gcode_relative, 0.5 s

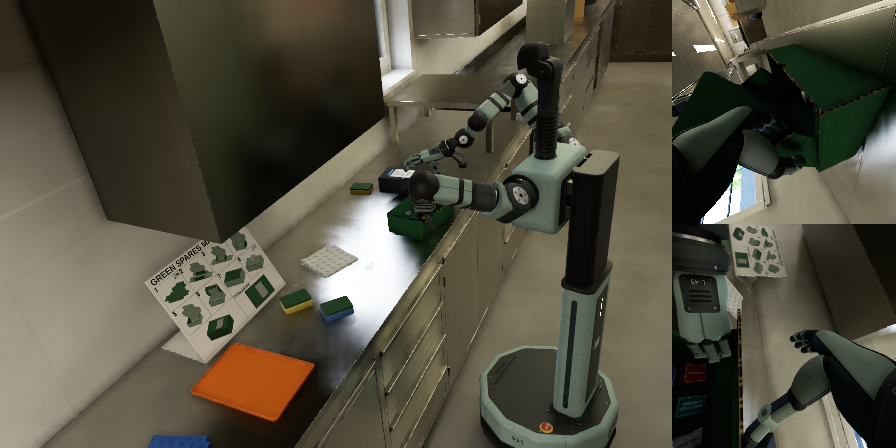R 488 68 1136, 50 2 -87, 58 74 35, 81, tips 11 -29 91, 18 103 96, 3 103 97, -11 104 94. L 493 145 1015, 83 3 -56, -8 99 -7, 30, tips 13 -18 104, 18 -60 105, 4 -60 105, -11 -61 103. Base. Camera -569 1589 1975, 62 -61 -48, -75 -65 -14

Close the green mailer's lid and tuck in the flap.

T1 G91 G1 X-0.8 Y-0.3 Z0.4
T2 G91 G1 X-53.0 Y39.5 Z13.3 A0.1 B10.7 C0.4 S44.5
T2 M100 (thumb) 0.0 9.0 0.1
T2 M100 (index) 0.1 -9.4 0.0
T2 M100 (middle) -0.1 -9.2 0.0
T2 M100 (ring) 0.0 -9.2 -0.7
